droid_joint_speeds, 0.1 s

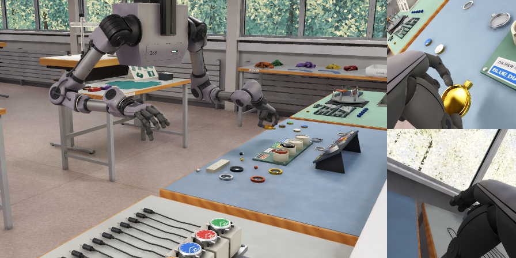R joints -42 22 135 -25 -22 55, 363 -300 190, 61 13 -78, 79 -16 59, 96, tips 15 -12 123, 26 105 124, 5 106 125, -16 106 122, -40 102 103. L joints -21 26 117 -13 -94 88, 305 473 56, 0 0 -100, -18 -98 0, 28, tips 15 -18 109, 24 -76 110, 5 -45 63, -12 -42 56, -28 -39 51. Torso joints 547. Base. Camera 1444 -1272 563, -66 71 -24, 73 68 1

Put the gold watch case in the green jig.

[0.00, 0.02, -0.01, -0.03, 0.00, 0.04, 0.00, 0.000, 0.000, 0.000, 0.000, 0.000, 0.000, 0.000, 0.000, 0.000, 0.000, 0.000, 0.000, 0.000, 0.000, 0.000, -0.13, 0.17, 0.08, 0.22, 0.79, -0.89, 0.87, 0.000, 0.000, 0.000, 0.000, 0.000, 0.000, 0.000, 0.000, 0.000, 0.000, 0.000, 0.000, 0.000, 0.000, 0.000, 0.000, 0.000, 0.000, 0.00]
